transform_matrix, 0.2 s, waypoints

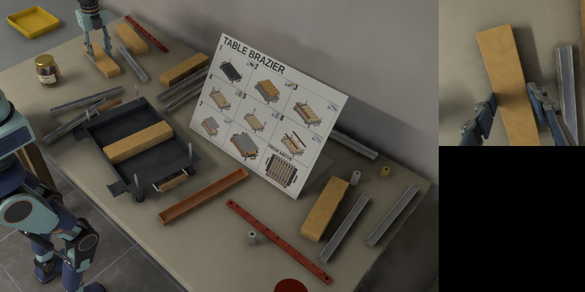R 520 171 50, -1 1 -100, 98 -18 -1, 53. Base. Camera -166 -1090 963, 51 47 -72, 68 -73 1
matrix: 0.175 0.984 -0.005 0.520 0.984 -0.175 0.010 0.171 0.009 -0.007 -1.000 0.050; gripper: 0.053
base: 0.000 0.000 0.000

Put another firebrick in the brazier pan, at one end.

matrix: 0.175 0.984 -0.004 0.520 0.984 -0.175 0.004 0.171 0.003 -0.005 -1.000 0.050; gripper: 0.041
